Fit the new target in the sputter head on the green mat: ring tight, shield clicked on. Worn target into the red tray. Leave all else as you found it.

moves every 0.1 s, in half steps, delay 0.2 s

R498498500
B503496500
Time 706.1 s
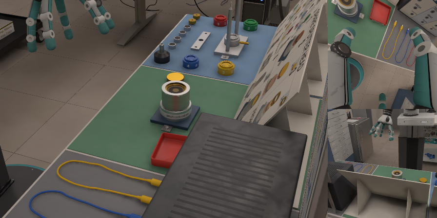C535 R451598463525592469422500437158t500410647i585472647m553573647r447573647l415472647e372472523

B511486500
B521474500
B529464500
B532458501
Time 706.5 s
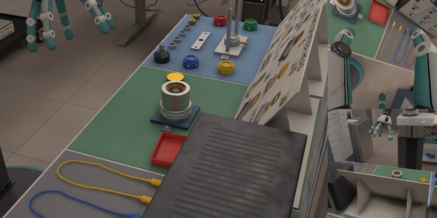C535 R452598458525591468422500437158t500410647i585472647m553573647r447573647l415472647e375472517

B532459501
B527465500
B519476500
B509489500
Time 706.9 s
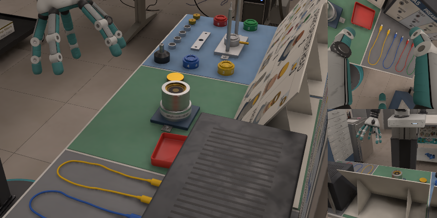C535 R460599436525592469422500437158t500410647i585472647m553573647r447573647l415472647e382472497

hold
hold
hold
hold
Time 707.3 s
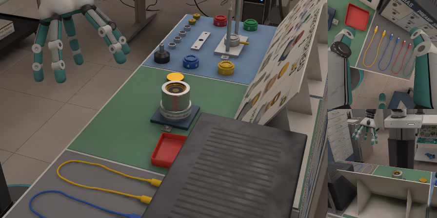C535 R461598434525592469422500437158t500410647i585472647m553573647r447573647l415472647e382471494

hold
R498500498
hold
hold
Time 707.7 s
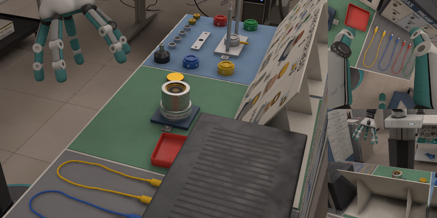C535 R461598433525592469422500437158t500410647i585472647m553573647r447573647l415472647e383472493

R517502523506502502500t500503500i497501500m498498500r502498500l503501500
R538508546512504505500t500506500i494502500m496495500r504495500l506502500
R557516567514506507500t500509500i491503500m495492500r505492500l509503500
R566522579514506507500t500510500i491503500m494492500r506492500l509503500
R568526583514506507500t500509500i490503500m494492500r506492500l510503500
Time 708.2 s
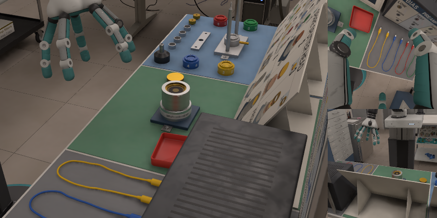C535 R467600440522594473421501439154t500415647i581474647m550569647r450569647l419474647e388473493

R566532581514506507500t500507500i490503500m494492500r506492500l510503500
R564538579514506507500t500505500i490503500m494491500r506491500l510503500
R564544577514504507500t500505500i490503500m494491500r506491500l510504500
R562550573514504507500t500506500i490504500m494491500r506491500l510504500
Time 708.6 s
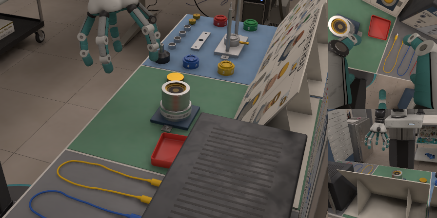C535 R482607457515597482418502443129t500426647i568478647m542558647r458558647l432478647e402478493

R558556571514504507500t500507500i490504500m494491500r507491500l510504500
R555564567514504509500t500508500i496501500m497497500r503497500l504501500
R551568562512504509500t500509500i496501500m497497500r503497500l504501500
R543564550512504509500t500509500i496501500m498497500r502497500l504501500
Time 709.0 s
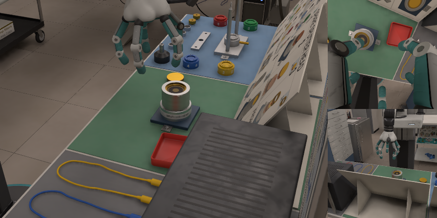C535 R495618474508599491416502446107t500434647i556482647m535548647r465548647l444482647e419488495

R530554537512502509500t500500499i494502499m496494499r504494499l507502499
R515532519508502506500t500513498i476508495m485480495r514480495l524508495
Rt500502500i499500500m500500499r500500499l500499500
Rt500502500i506498501m504505501r496505501l494498501
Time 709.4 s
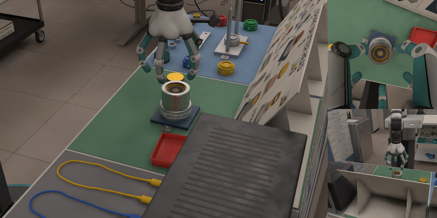C535 R503631484500600499415500448094t500441647i551483646m531543646r469543646l450484646e430499495

hold
Rt500499500
hold
R496498498
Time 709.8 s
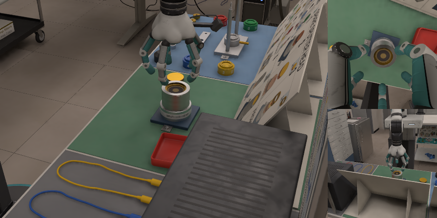C535 R503632484500600500414500448092t500446646i551483647m532544647r468543647l449483647e430499495

R496496496
hold
hold
hold
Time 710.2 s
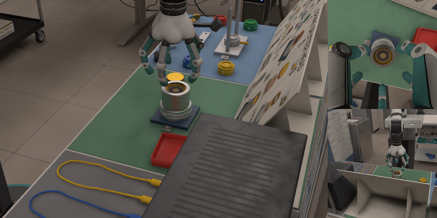C535 R503632484500600500414500448093t500445646i552483647m532544647r468544647l448483647e430499495

R500518498500516500500t500503500i497501500m498497500r502497500l503501500
R504542498500530500500t500504499i494502499m496495499r504495499l506502499
R504560498500536500500t500516497i478507495m487482495r513482495l522507495
R500564498500538500500t500502500i499500500m499499500r501499500l501500500
R498552498500538498500i504499501
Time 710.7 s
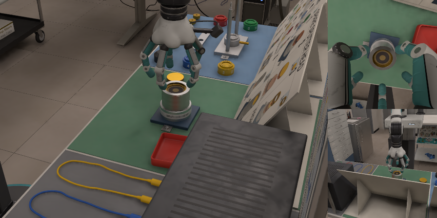C535 R504638484500600500408500461085t500449646i548484646m529540646r471540646l453485646e434504495

R496536498500536498500i509497502
R496516498500522498500i504499501
Ri501500500
R498498498500500500500
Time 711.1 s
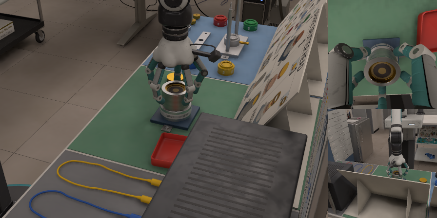C535 R504648484500600500401500487083t500450646i548484646m529540646r471540646l453484646e437509494

hold
R498498500
hold
hold
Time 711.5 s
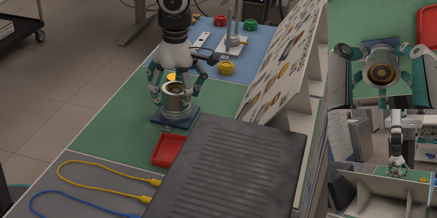C535 R504648483500600500401500487084t500450646i548485646m529541646r471540646l452484646e437509494

hold
R496496500
hold
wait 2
Rt500503500i497501500m498497500r502497500l503501500
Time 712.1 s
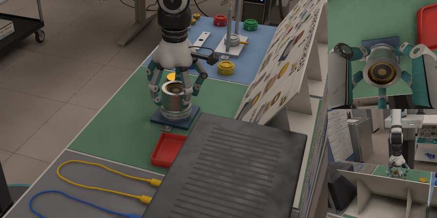C535 R504648484500600500401500487084t500450646i548485646m529541646r471540646l452484646e437508494

Rt500506500i494502500m496495500r504494500l506502500
Rt500509500i491503500m494492500r506492500l509503500
Rm496495500r504495500
Rt500506499i491503498m495493498r505493498l509503498
Rt500515495i478507492m488483492r512483492l520507492
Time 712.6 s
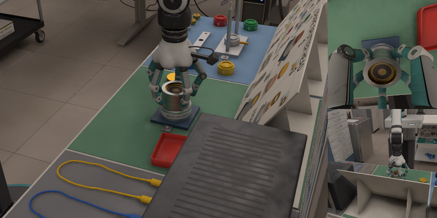C535 R504648484500600500401500487069t500456647i542487647m525534646r476534646l460487646e437508494

Rt500525490i466510484m481473485r519474485l531510485
Rt500525489i465510483m481473484r518475485l531510484
R496490500500496500500m482474485l530510485
R496478500500488500500
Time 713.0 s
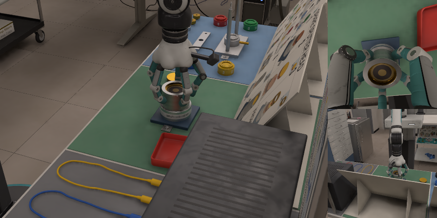C535 R504648484500600500401500487062t500458646i540488646m523531645r478530645l463488645e437508494

R496456498500484500500t500524490i466509484l530509486
R498434498502482500500
R515432513502478500500
R546454540500472500500
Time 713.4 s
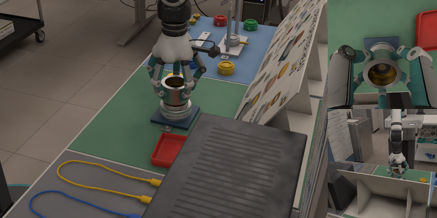C535 R504640484500600500403500477062t500458645i540488646m523531645r478530645l463488645e434504495

R569486559500468500500
R577514564500468500500
R571538561500470500500
R563556553500470500500
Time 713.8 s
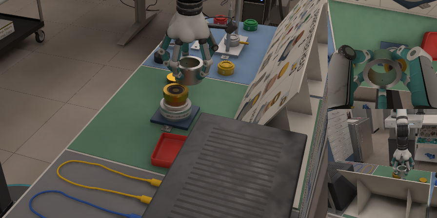C535 R517636494500600500410500456062t500458645i540488646m523531645r478530645l463488645e438509500

R548568542500472498500i466508484r517476486l531508486
R531578526500476498500
R517570515502480498500
R506550506502480498500
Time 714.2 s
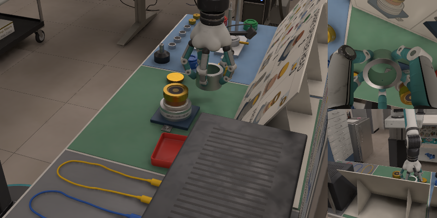C535 R528650504499600500421499439062t500458645i540488646m523531645r478530645l463488645e447526505

R500524500500486498500
R496508498500494498500
hold
hold
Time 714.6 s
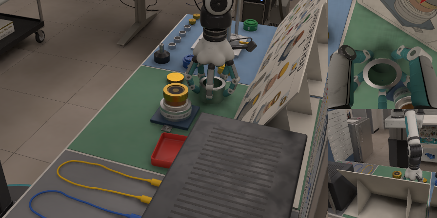C535 R529658505500600500427500431062t500458645i540488646m523531645r478530645l463488645e449532505

hold
Rl531507486
Rt500519493i473506489m486480490r513481490l524505490
Rt500507499i490502498m495493498r505493498l509502498
R498496498t500499500i500500501m500500501r500500501l500501500
Ri501500500m501500500r500501500l499500500
R498496498t500500499m500500499
Rt500500499i500500499m500500499r500500499
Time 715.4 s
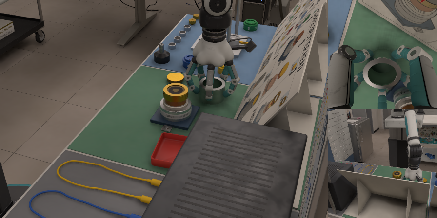C535 R529658505500600500427500431066t500456646i541487647m523533646r477531646l461487646e449531505

Rt500498500i502499500m501502500r499502500l498499500
Rt500497500i503499500m502502500r498502500l497499500
R498492500
R498470500500510500500m502503500r497504500l497499500
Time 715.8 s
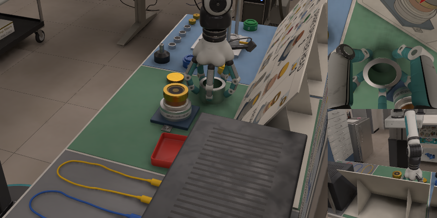C535 R529658505500600500427500431069t500455645i543487646m524534645r476533645l460487646e449531505

R494444498500522500500t500500501i501499500m502503501r497504501l497499501
R483424487500530500500t500500501m502503501r497504501
R469418474500534500500l498499501
R448432457500536500500t500499500
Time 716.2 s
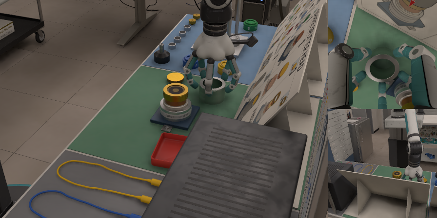C535 R529650504500600500421500439076t500453646i545486646m527537646r473537646l456486646e446523505

R431454443500536502500m501501500
R423476436500536502500
R425488436500538500500
R433500443500538500500
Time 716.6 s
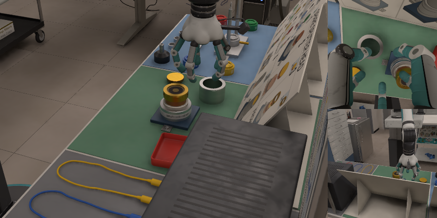C535 R518638495500600500407500462079t500452646i545485646m528538646r472538646l455485647e438508499

R448508455500534502500
R469508476500522502500
hold
hold
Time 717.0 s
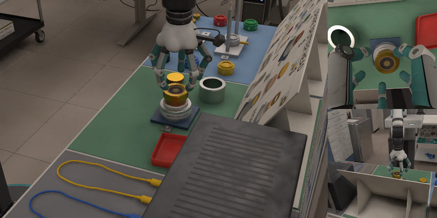C535 R505638484500600500401500487079t500452646i545486646m528539646r472538646l455485647e434503495

hold
R498514498500500500500t500501500i499500500m499499500r501499500l502501500
R498532496500502500500t500504500i496501500m497496500r503497500l505502500
R498536496500504500500
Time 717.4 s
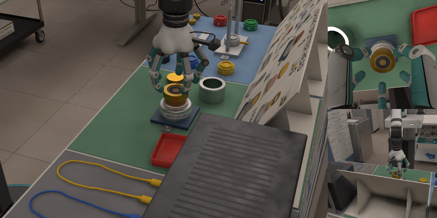C535 R505639484500600500401500489079t500452646i545485646m528539646r472538646l455485647e434504495

R498526498t500504500i496501500r502497500l503501500
R496512500500502498500t500506499i491503498m494493498r505492498l509503497
Rt500501500i500500501m500499500r500499500l501500500
Rt500503499i496501499m497496499r502497499l504501499
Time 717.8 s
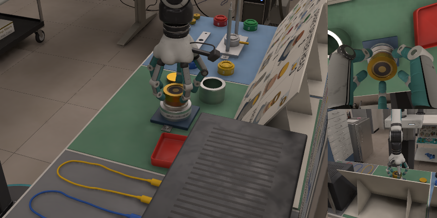C535 R505646483500600500400500491070t500456646i541487646m525535646r475535646l460487647e437507494

R498498498t500499501i503499501m502502501r498503501l496499501
hold
hold
hold
